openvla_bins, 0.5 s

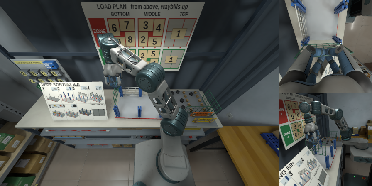R -159 -53 623, 0 74 67, -72 46 -51, 0, tips 0 -8 154, 9 0 155, 0 10 154, -9 0 154. Base. Camera 1551, 0 -65 -76

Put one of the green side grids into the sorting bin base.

128 136 133 128 128 128 0 128 128 129 128 128 128 128 128 129 128 128 128 128 128 128
